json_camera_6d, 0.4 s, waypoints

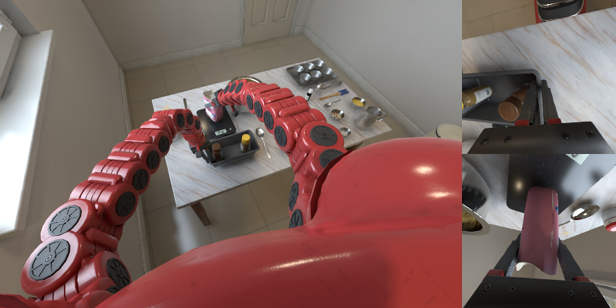R -94 -261 950, -46 -11 88, -76 57 -33, 60. L -99 27 866, 25 57 79, -92 40 0, 10. Camera 822, 0 -50 -86
{"right": {"position": [-0.094, -0.261, 0.950], "rotation": [0.463, 0.818, 0.342, -0.756, 0.566, -0.330], "gripper": 0.060}, "left": {"position": [-0.099, 0.027, 0.866], "rotation": [0.316, 0.720, -0.618, -0.916, 0.401, 0.000], "gripper": 0.010}}

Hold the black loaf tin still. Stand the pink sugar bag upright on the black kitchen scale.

{"right": {"position": [-0.093, -0.251, 0.966], "rotation": [0.462, 0.818, 0.343, -0.758, 0.564, -0.328], "gripper": 0.050}, "left": {"position": [-0.099, 0.027, 0.866], "rotation": [0.319, 0.723, -0.612, -0.916, 0.402, -0.003], "gripper": 0.000}}
